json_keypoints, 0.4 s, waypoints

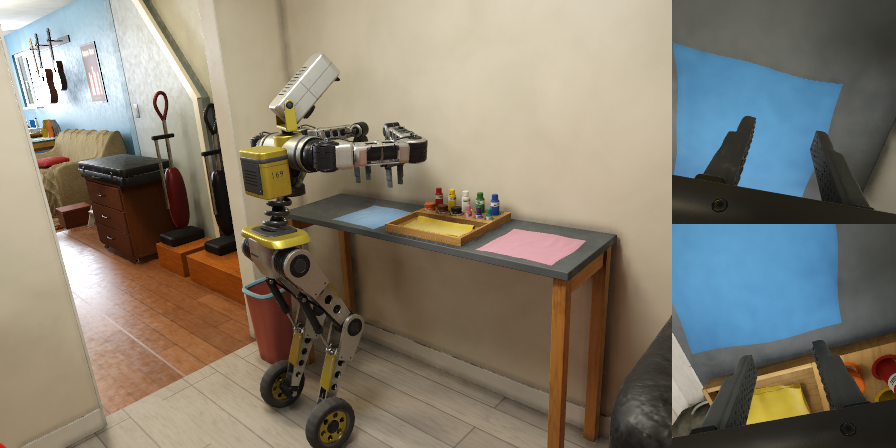R 454 -93 147, 0 0 -100, 100 8 0, 50. L 440 91 146, 0 0 -100, 100 8 0, 50. Base. Camera -881 -1576 598, 55 79 -29, 80 -59 -9
{"right": {"points": [454.2, -93.7, 267.1, 419.5, -96.2, 147.0, 489.1, -90.5, 147.1]}, "left": {"points": [439.4, 90.7, 266.4, 474.4, 94.1, 146.5, 404.9, 88.5, 146.3]}, "base": [0.0, 0.0, 0.000]}

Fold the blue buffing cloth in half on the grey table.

{"right": {"points": [513.5, -87.4, 176.9, 475.9, -89.9, 57.7, 545.5, -84.8, 56.1]}, "left": {"points": [499.6, 97.3, 176.4, 531.4, 100.4, 55.6, 461.8, 95.4, 57.3]}, "base": [0.0, -0.1, 0.000]}
